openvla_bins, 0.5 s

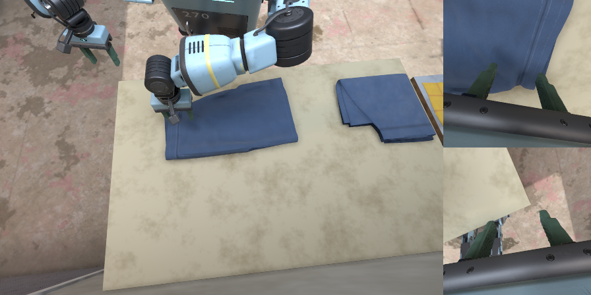R -391 -292 731, 0 36 93, -99 -11 4, 70. L -138 -102 725, 5 35 93, -100 6 4, 63. Base. Camera 739, 0 -35 -94

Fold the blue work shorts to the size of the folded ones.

91 104 123 129 130 137 162 92 153 143 128 127 117 146 128 128 128
